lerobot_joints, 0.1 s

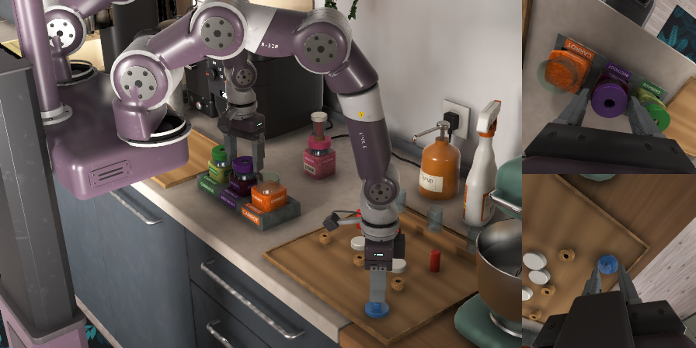R joints 45 59 28 79 0 14 0, 342 -468 61, 0 0 -100, -70 -71 0, 32. L joints -21 57 12 102 1 10 37, 409 52 111, -1 0 -100, -29 96 0, 69. Torso joints 961. Base. Camera -495 -1311 914, 51 73 -46, 81 -59 -5
{"right_j1.pos": 44.7, "right_j2.pos": 58.6, "right_j3.pos": 28.2, "right_j4.pos": 79.4, "right_j5.pos": -0.1, "right_j6.pos": 13.6, "right_j7.pos": 0.1, "right_grip.pos": 34, "left_j1.pos": -21.3, "left_j2.pos": 57.0, "left_j3.pos": 11.7, "left_j4.pos": 101.5, "left_j5.pos": 0.8, "left_j6.pos": 10.1, "left_j7.pos": 37.4, "left_grip.pos": 73, "t1.pos": 960.8, "forward.pos": 0.0, "left.pos": 0.0, "turn_left.pos": 0.0}

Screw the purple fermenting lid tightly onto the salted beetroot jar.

{"right_j1.pos": 44.7, "right_j2.pos": 58.6, "right_j3.pos": 28.2, "right_j4.pos": 79.4, "right_j5.pos": -0.1, "right_j6.pos": 13.6, "right_j7.pos": 0.0, "right_grip.pos": 34, "left_j1.pos": -21.3, "left_j2.pos": 56.9, "left_j3.pos": 12.1, "left_j4.pos": 101.4, "left_j5.pos": 1.7, "left_j6.pos": 9.9, "left_j7.pos": 62.4, "left_grip.pos": 73, "t1.pos": 960.8, "forward.pos": 0.1, "left.pos": 0.0, "turn_left.pos": 0.0}
